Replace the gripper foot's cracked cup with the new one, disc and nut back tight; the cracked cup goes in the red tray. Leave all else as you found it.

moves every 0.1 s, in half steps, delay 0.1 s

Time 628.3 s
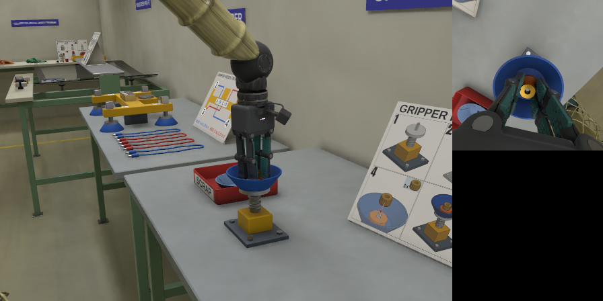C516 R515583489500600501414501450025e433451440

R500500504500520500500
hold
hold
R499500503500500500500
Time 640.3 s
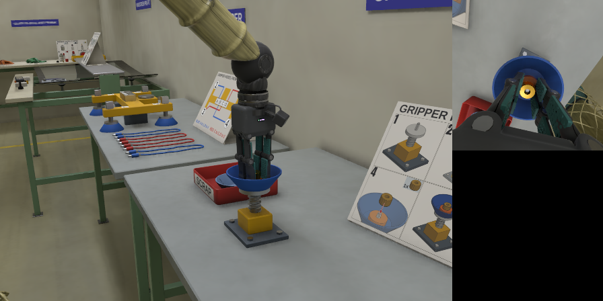C516 R515583488500600500408500462025e434452438

R498504504500504500500
hold
hold
R499500503500500500500
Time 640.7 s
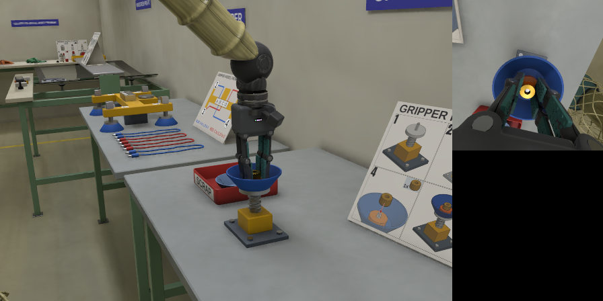C516 R515583488500600500406500466025e433452438

hold
hold
hold
R500500500500500500500
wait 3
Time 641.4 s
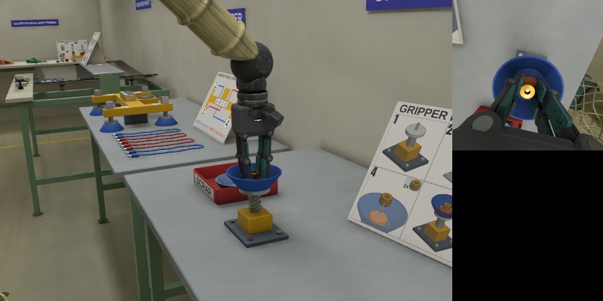C516 R515583488500600500406500467025e433452438

R498500501500490500515
R499502503500450500510
R498504504500410500500e526526437
R498502501500390500500
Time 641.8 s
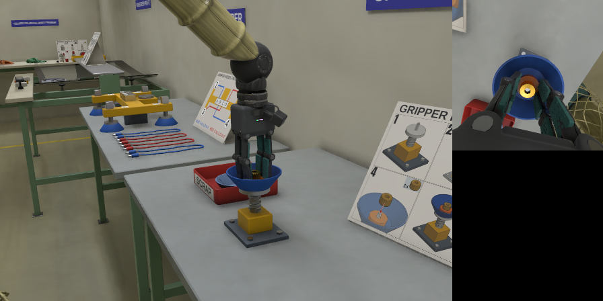C516 R514583489500600500423500437035e436454432

R502502499500388500500e530538423
R503502501500388500500
R501502502501388497500e529542430
R500502500501388497500
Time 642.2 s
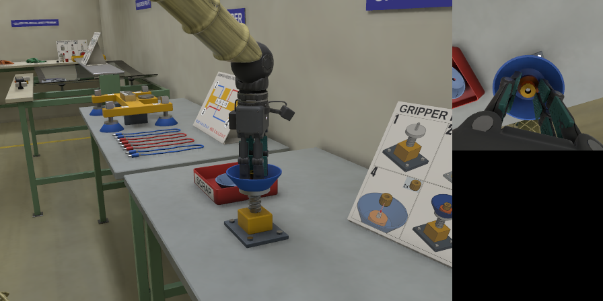C516 R515583489500600500496500400035e442462416

R501502497500388500500
R500502500500388500500e524548445
R499502503500388500500
R501502502500388500500e522548453
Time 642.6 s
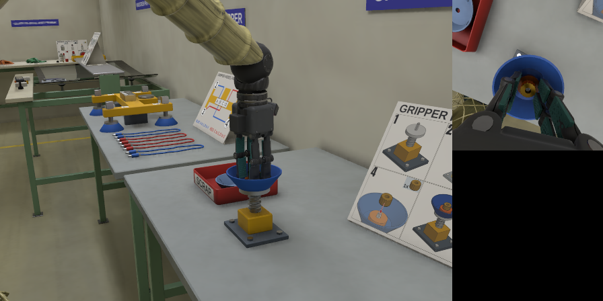C516 R515583489500600500571500430035e447472405

R500502500500396500465
R500502500502436499500
R498502501502478499500
hold
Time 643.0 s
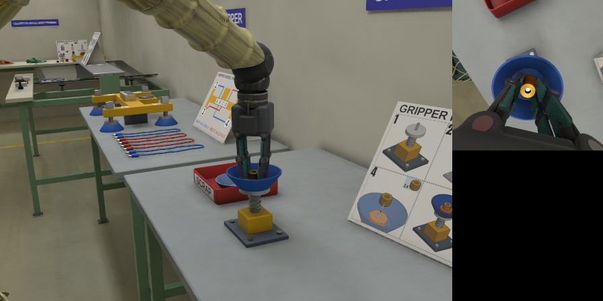C516 R515583489500600500596500473025e449477400

R498502501500508500500
R498502501500544500500e496488514
R499502503500584500500
R499502503501604502500e483462539
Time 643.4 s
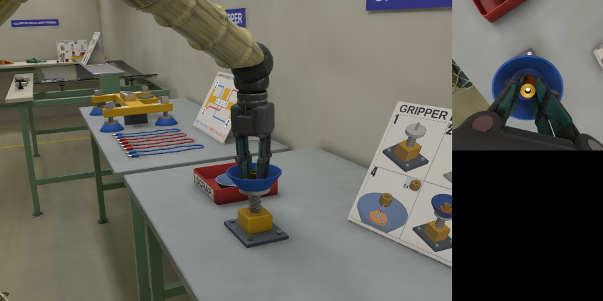C516 R515583489501600500583500445024e448474402

R499502503501610502500
R498504501501610502500e481458548
R498504501501604502500
R500504500501586502500e484470541
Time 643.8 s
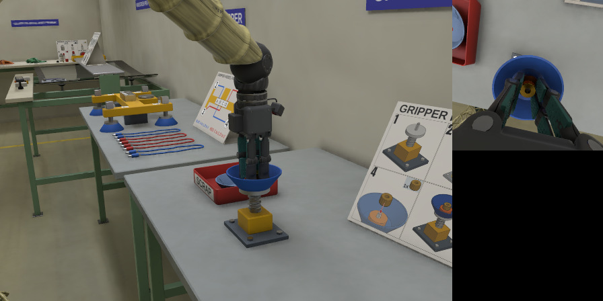C516 R515583489501600500520500402024e443465412

R500504500501568502500
R500504500501558502500
R498504501500554500500e489484529
R498504501500542500500
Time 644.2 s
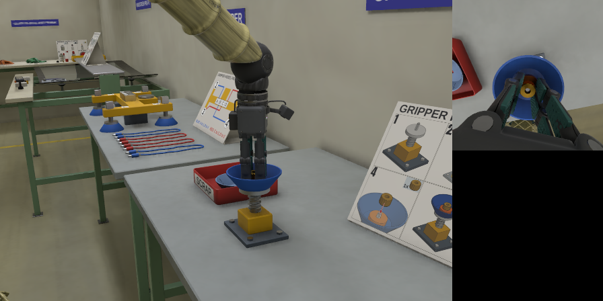C516 R515583489500600500476500403024e441460419

R498504501500530500500
R500500500500494500500
hold
hold
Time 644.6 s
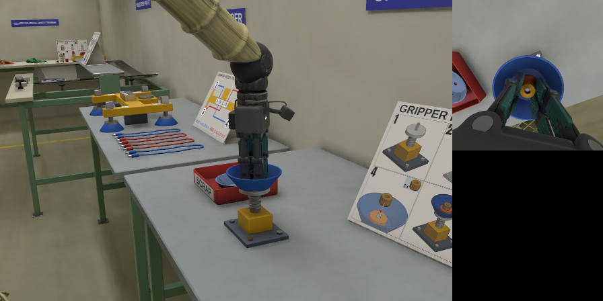C516 R515583489500600500471500404024e440460420

hold
hold
R500500500500510500500
R500500500500522500500
R500500500500530500500e495492515
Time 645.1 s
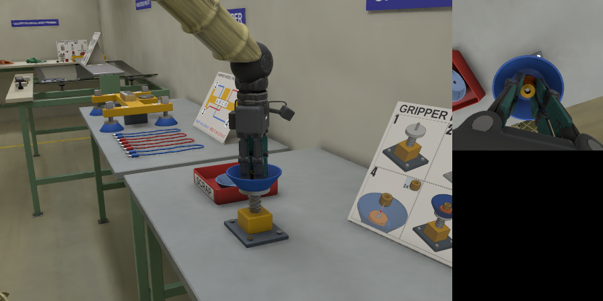C516 R515583489500600500468500405024e440459421

R500500500500532500500
R500500500500522500500
hold
hold
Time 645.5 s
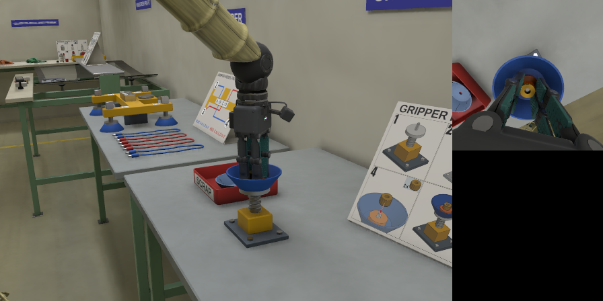C516 R515583489500600500455500411024e439458423

R500500500500506500514
R500500500500506500513
hold
hold
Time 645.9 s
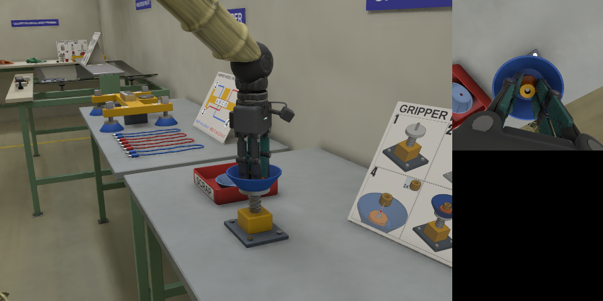C516 R515583489500600500453500412037e439458424

R499496503
R498476501
R497454499500500500514
R485430495e468470479
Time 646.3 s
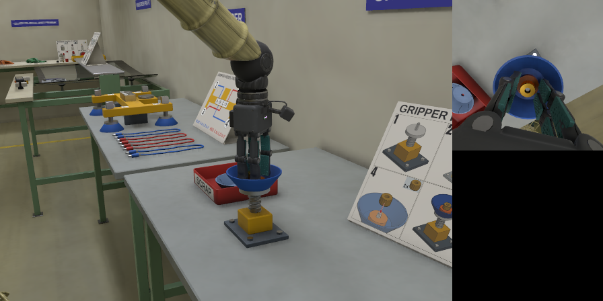C516 R515580489500600500452500412037e437456423

R469418490500500500530e455460470
R447416484e440450463
R430422478500500500533e431448459
R419432475e427450457
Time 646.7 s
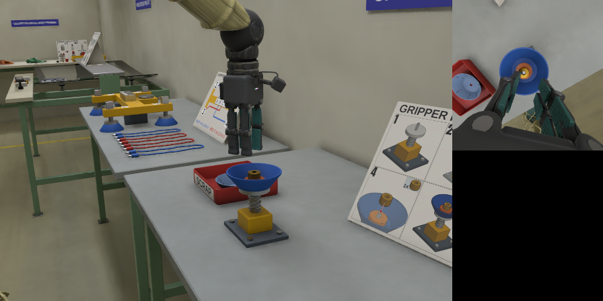C516 R507563486501600500452500412047e424446415

R418444473e429456456
R429468476e443468466
R449488483e463482475
R474498492
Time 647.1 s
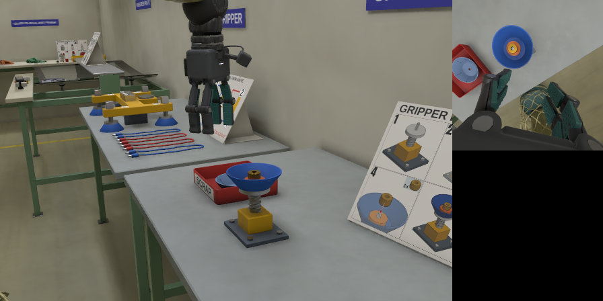C516 R491553481501600500452501412070e412438408

hold
R498500501
hold
hold
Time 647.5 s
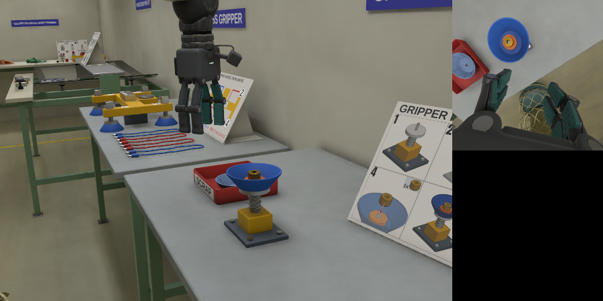C516 R489553480501600500452500412070e411438407

hold
hold
hold
hold
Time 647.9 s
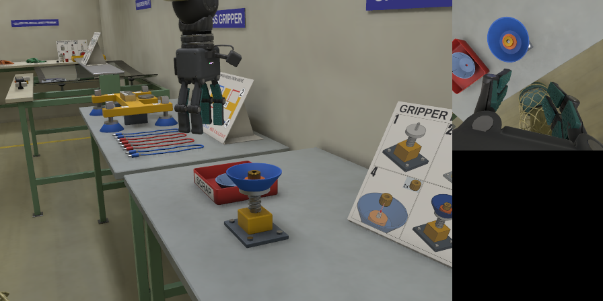C516 R489553480500600500452500412070e411438407

hold
hold
hold
hold
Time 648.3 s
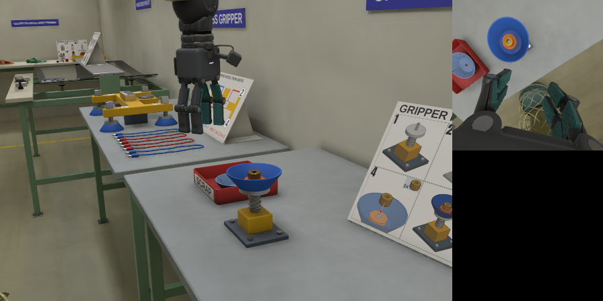C516 R489553480500600500452500412070e411438407

done
